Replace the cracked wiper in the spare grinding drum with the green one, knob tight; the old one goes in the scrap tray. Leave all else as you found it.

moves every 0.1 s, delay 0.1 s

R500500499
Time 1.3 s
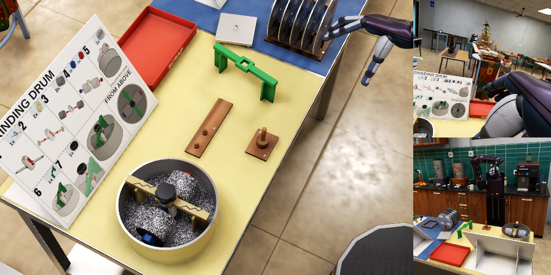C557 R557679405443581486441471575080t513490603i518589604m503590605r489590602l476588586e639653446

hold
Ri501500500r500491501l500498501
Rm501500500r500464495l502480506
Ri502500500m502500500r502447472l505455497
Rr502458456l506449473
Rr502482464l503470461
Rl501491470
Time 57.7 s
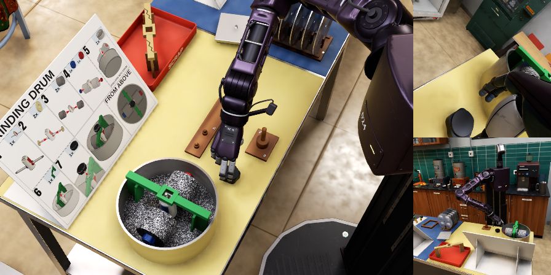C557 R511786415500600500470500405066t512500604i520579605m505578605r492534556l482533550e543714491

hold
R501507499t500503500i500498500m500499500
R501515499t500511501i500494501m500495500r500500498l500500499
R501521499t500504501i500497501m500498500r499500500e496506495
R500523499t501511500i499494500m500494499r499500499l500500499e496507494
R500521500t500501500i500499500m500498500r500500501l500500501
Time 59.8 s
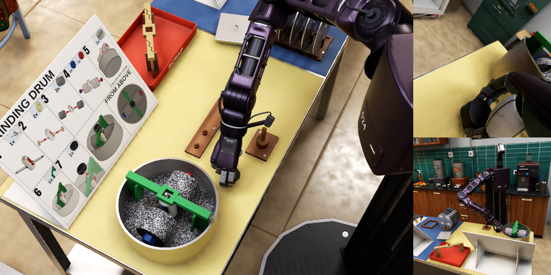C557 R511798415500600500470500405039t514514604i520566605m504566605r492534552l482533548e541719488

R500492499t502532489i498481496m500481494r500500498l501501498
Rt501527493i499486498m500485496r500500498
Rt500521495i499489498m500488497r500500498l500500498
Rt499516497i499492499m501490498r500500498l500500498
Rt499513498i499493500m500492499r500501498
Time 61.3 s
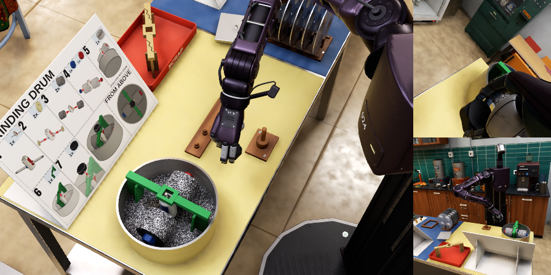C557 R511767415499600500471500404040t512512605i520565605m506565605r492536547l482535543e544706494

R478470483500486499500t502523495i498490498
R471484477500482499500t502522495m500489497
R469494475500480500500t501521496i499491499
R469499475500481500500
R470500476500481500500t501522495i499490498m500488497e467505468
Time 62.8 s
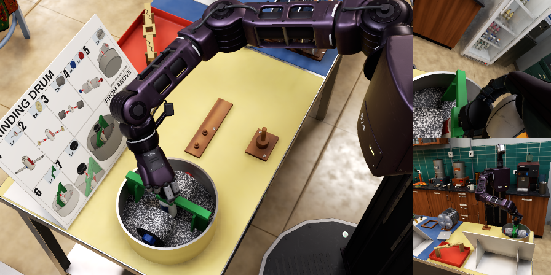C557 R475761386500600500548500412040t513512605i520565605m506565605r492536547l482535543e508707450

Rt501522496
Rt501521496i498491499m499489497
Rt501520496
hold
Rt501522496
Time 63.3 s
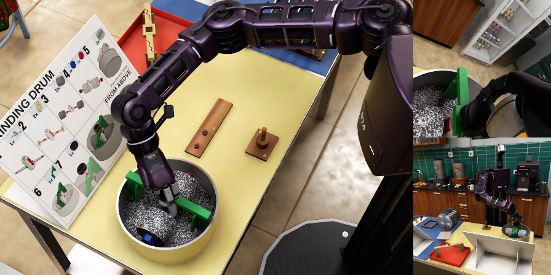C557 R475763386500600500548500412040t513512605i520565605m505565605r492536547l482535543e508707450

R502499500t501524494i499489498m500487496
Rt501525494i499488498
Rt501526494
Rm500486496
hold
Rm500487496
R502500499t501524494i499489498
R502501498
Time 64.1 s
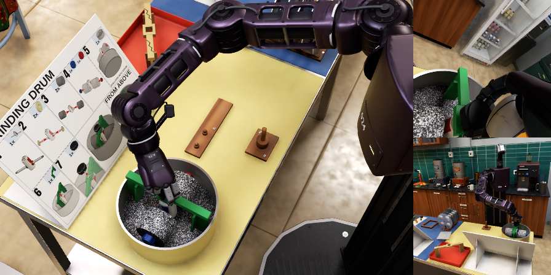C557 R475763387500600500548500412040t513512605i520565605m505565605r492536547l482535543e508707450

R501502498
R500504498
R500504499
R501503498t501523495i499490498m500488496
R501501497
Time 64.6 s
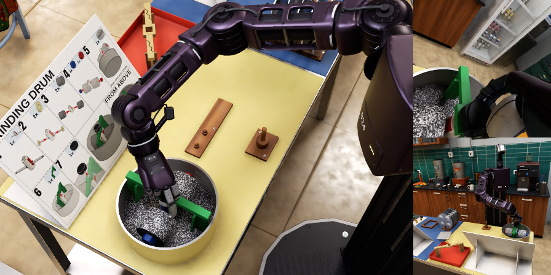C557 R475764386500600500548500412040t513512604i520565605m505565605r492536547l482535543e508708450

R502501497
R503500498
R504500500
R503500501
R501500501t501525495
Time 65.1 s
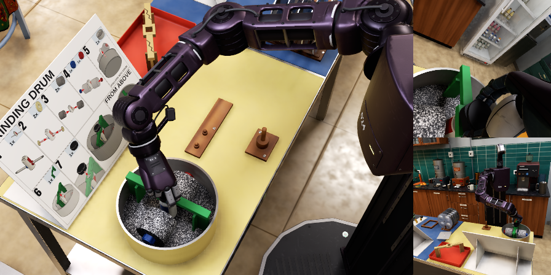C557 R475765386500600500548500412040t512512604i520565605m505565605r492536547l482535543e508709450

R500500501
R499500500
R499500499
R500501498t502525494i498488498m500486496
R502502498
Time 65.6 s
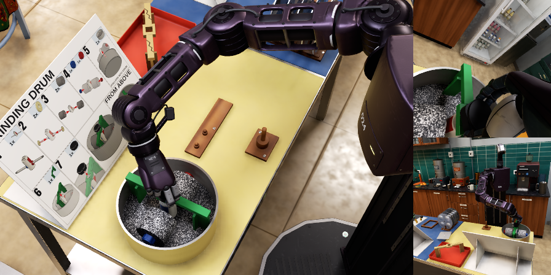C557 R475765386500600499548500412040t512512605i520565605m505566605r492536547l482535543e508709450

Rt502526494
Rt502527493
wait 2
R501499499
R501497499
R501495499
R501493499
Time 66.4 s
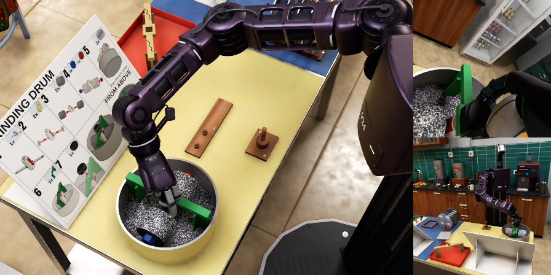C557 R475765386500600500548500412040t512513604i519565605m505565605r492536547l482535543e508709450

Rt502525494i499488498
hold
hold
hold
R501501499t501524495m501487497
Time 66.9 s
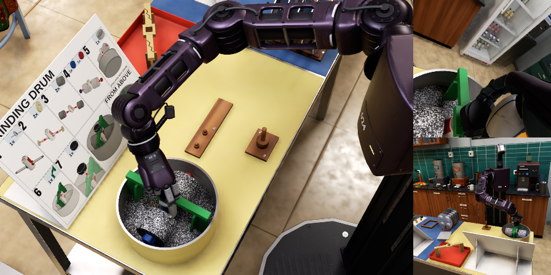C557 R475763386500600500548500412040t513513604i520565605m505565605r492536547l482535543e508708450

R502503499
R502504498
R503503498
R503501499t501524495i499490499m500488497
R503500501
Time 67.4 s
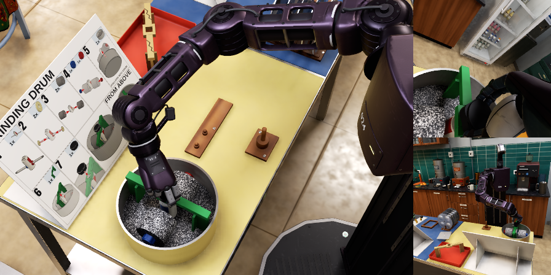C557 R475764386500600500548500412040t513512605i520565605m506565605r492536547l482535543e508709450

R502500502
R501500502t502523495
R499500502
R498501501
R498501500t503523495
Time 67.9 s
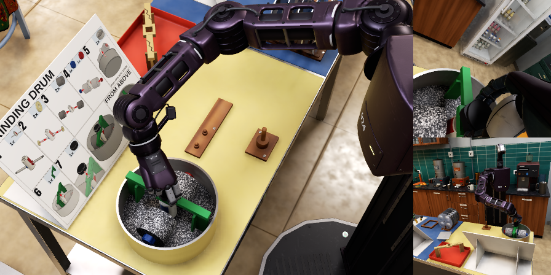C557 R475764387500600499548500412040t512512604i520565606m506566605r492536547l482535543e509709451

R498501499501500500500
R498501498
R499501497
R500501497
R502500497
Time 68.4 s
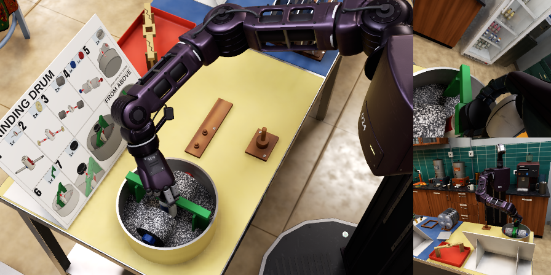C557 R475764386500600500549500413040t513513604i520565606m506566605r492536547l482535543e508709449

R503500497
R503501499
R502502501
hold
hold
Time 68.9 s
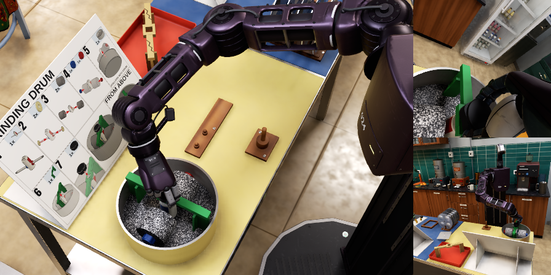C557 R475765386500600500548500412040t513512604i520565606m506565605r492536547l482535543e508709449

hold
R501499500
R501497500
R501495500
R501493499
hold
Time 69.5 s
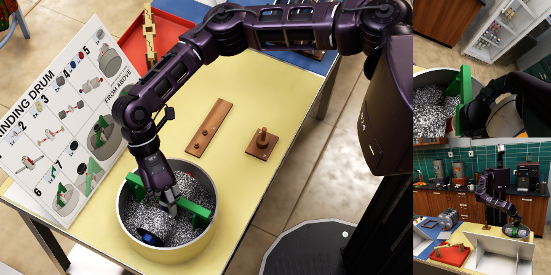C557 R475764386500600500548500413040t513512604i520565606m506565605r492536547l482535543e508709450

R501497499
hold
hold
hold
R501500498
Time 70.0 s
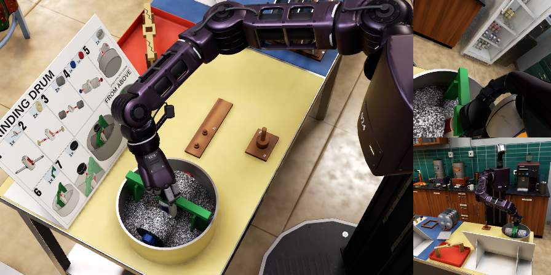C557 R475763387500600500548500413040t513512604i520565606m506565605r492536547l482535543e508708450

R501502498
R501504499
R502504500
R501502501
R500501502
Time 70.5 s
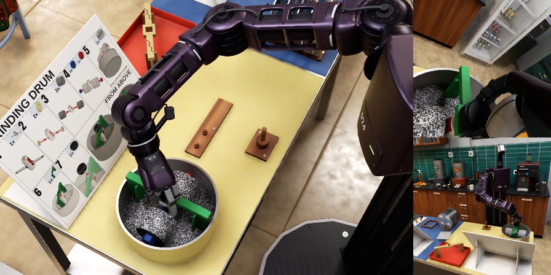C557 R475764386500600500548500413040t513512604i520565606m506565605r492536547l482535543e508709450

R498500501e499497499
R498501499e498497497
R498501498
R499501497
R500501496
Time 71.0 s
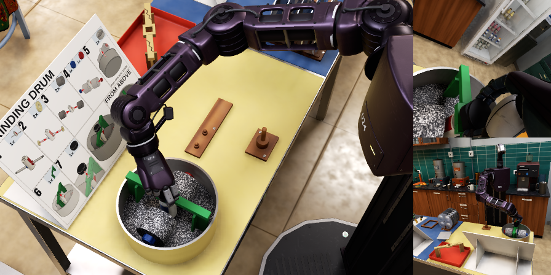C557 R474764386500600500549500413040t513513604i520566606m506566605r492536547l482535543e508708449

R502501496
R503501497
R504501498
R505501499
R504500500
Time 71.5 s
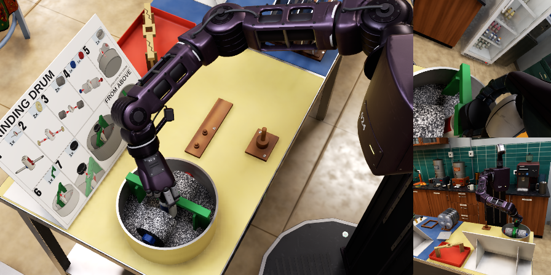C557 R475765386500600500548500413040t514512604i520565606m506565605r492536547l482535543e508708449

R503500501
R502500502
R500501501
R499502499
R499502498
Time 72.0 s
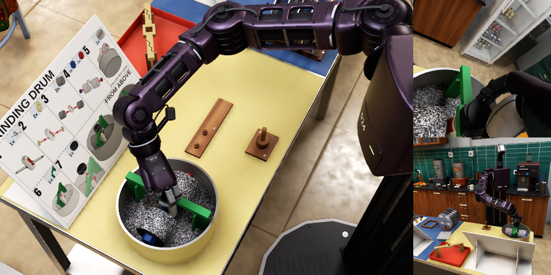C557 R475765386500600500549500413040t513512604i520565606m506565605r492536547l482535543e508709450

hold
hold
R501499499
R501497499
R500495499
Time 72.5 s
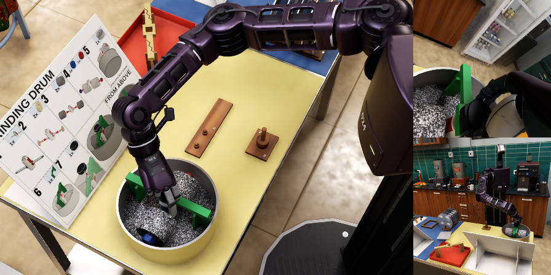C557 R475765386500600500549500413040t513512604i520565606m506565605r492536547l482535543e508709449

R501493499
Rt502522495m499488496
hold
hold
R500499499
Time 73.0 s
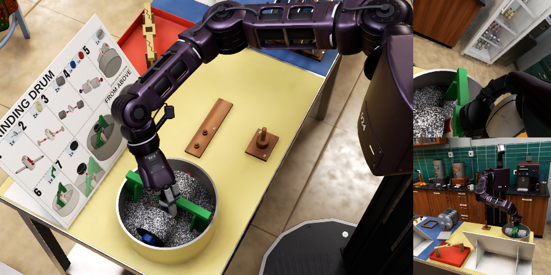C557 R475763386500600500548500413040t514512604i520565606m505565605r492536547l482535543e508708450

Rt502524495i499489498m500488497
R501499499
hold
hold
hold
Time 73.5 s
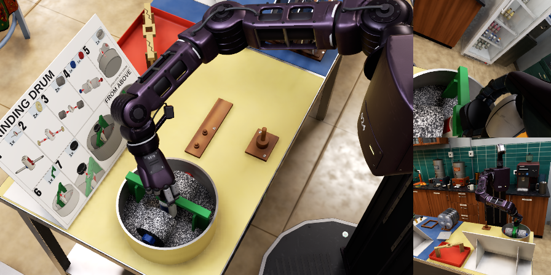C557 R475763386500600500548500413040t514512604i520565606m505565605r492536547l482535543e508708450

R501500499t500523495i499490498
R501501499
R500503500
R499504500
R499503498
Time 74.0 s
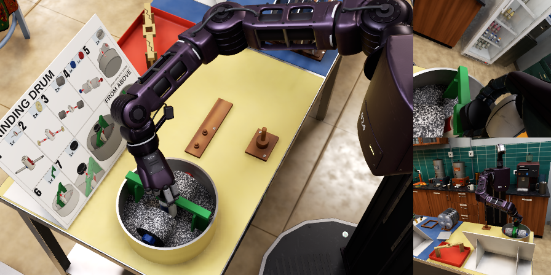C557 R474764386500600500548500413040t513512604i521565605m505565605r492536547l482535543e508708449

R500501496
R502500496
R504500497
R505500499
R505501500
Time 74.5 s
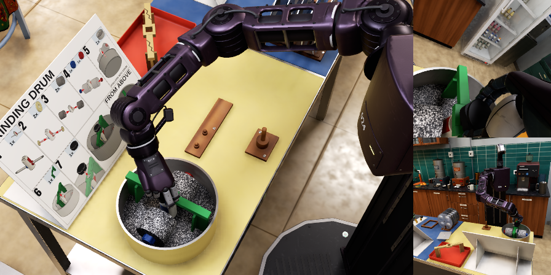C557 R475764385500600500548500413040t513512604i521565605m505565605r492536547l482535543e508708448

R504501502
R503501503
R501501503
R499501503
R498501502t502524495i498490498m500487496
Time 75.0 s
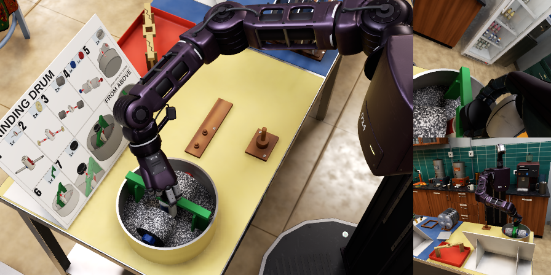C557 R476764387500600500548500413040t513512604i521565605m505565605r492536547l482535543e509709450

R497501501
R497501499
R497501497t502525494i499489498
R500502496t502526494i499488498m499486496
R502503497t502527494
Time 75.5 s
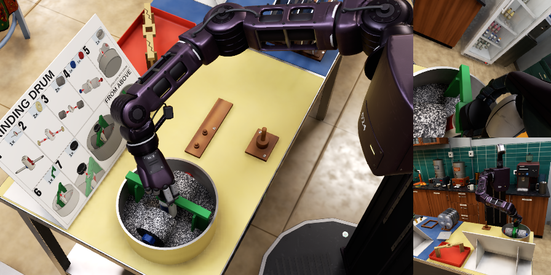C557 R474764387500600500549500413040t514512604i520565605m506565605r492536547l482535543e508709449

R503503498
hold
hold
R502500499t501526494
R502498499
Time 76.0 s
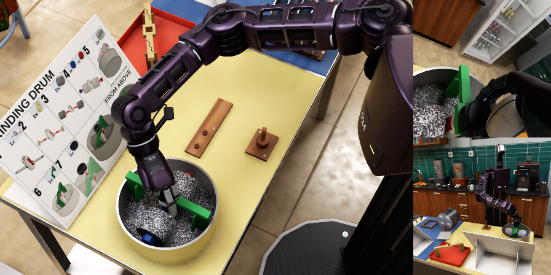C557 R475764386500600500548500412040t514512605i520564605m505565605r492536547l482535543e508709449

R502496499
R501494499
hold
R501497499
hold
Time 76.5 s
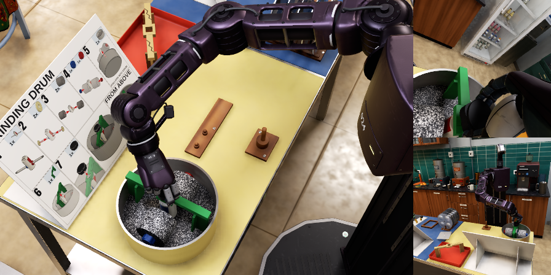C557 R475763386500600500548500413040t513512605i520565605m505565605r492536547l482535543e508708450

hold
hold
R502489499
R504480501500502500500e500487510
R513479509500508500500t500526494i498489498m501487496
R523487517500514500500
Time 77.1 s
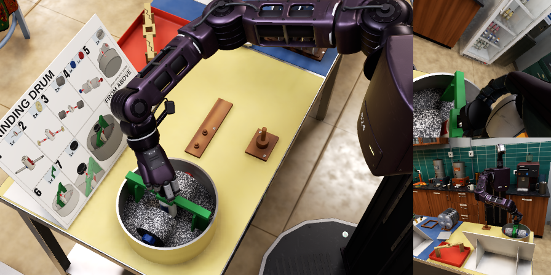C557 R475758387500600500547500412040t513512605i520565605m505565605r492536547l482535543e508706451

R530494522500518500500
R533497524500520500500
R534499523500520500500
R533500523500520499500
R533500523500520499500
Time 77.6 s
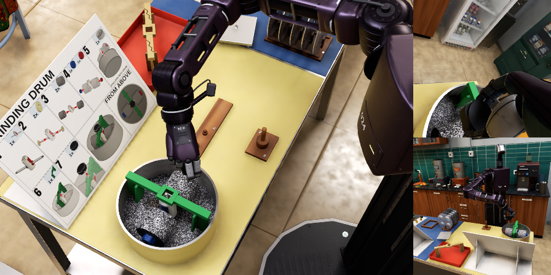C557 R490756398499600500517501402040t512512604i520565605m506565605r492536547l482535543e518703473

R533500523500520499500e533490536
R534500523500520500500
R533502523500520500500
R531512521500519500500
R527525519499516499500
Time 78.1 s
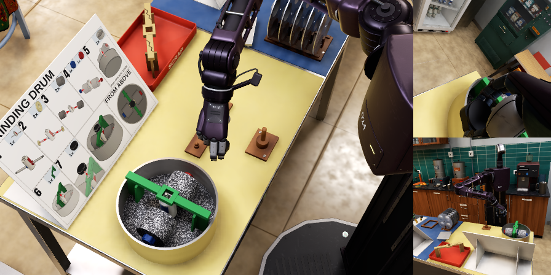C557 R505756410499600500483500401040t512512604i520565605m506565605r492536547l482535543e534699490

R518538512499511499500
R509547505
R503551500
R500552499
R500551499
